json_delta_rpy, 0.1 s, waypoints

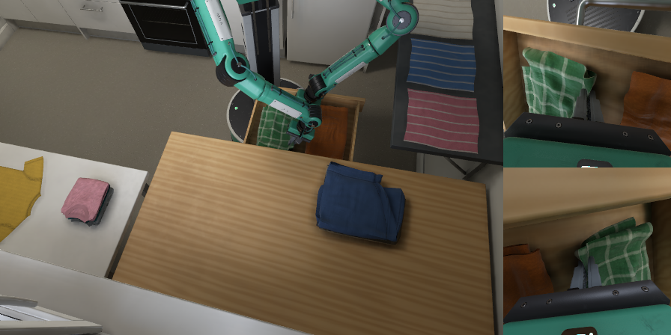R 510 -9 718, -4 -39 -92, -45 -81 37, 4. L 348 74 716, -16 -33 -93, 42 83 -36, 3. Base. Camera 1205 -226 1984, -44 1 -90, 22 97 -9

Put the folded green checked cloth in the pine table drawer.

{"right": {"position": {"x": 1.2, "y": -1.0, "z": -1.0}, "rotation": {"roll": 0.0, "pitch": -0.1, "yaw": 0.0}, "grip": 0.06}, "left": {"position": {"x": 0.0, "y": -0.3, "z": 0.4}, "rotation": {"roll": -0.1, "pitch": 0.1, "yaw": 0.0}, "grip": 0.00}, "base": {"forward": -0.3, "left": 0.3, "turn_left": 0.0}}
